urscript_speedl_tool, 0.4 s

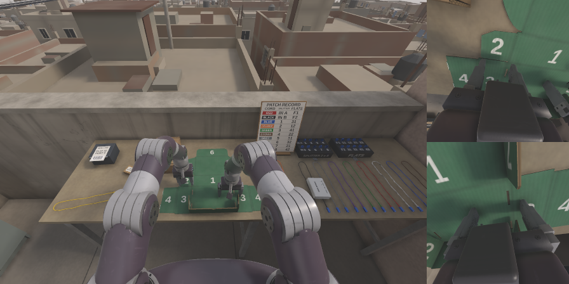R 84 819 470, 0 100 0, 100 0 2, 94. L -143 792 521, 5 100 -3, 100 -4 2, 53. Base. Camera 834, 0 69 72, 100 0 0

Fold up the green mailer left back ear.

speedl(in_tool([0.001, 0.000, 0.000, 0.00, 0.00, 0.00]), a=5) # right
rq_move(0) # right
speedl(in_tool([0.048, -0.046, 0.052, -0.03, -0.02, 0.00]), a=5) # left
rq_move(92) # left
set_base([0.000, 0.000, 0.000])
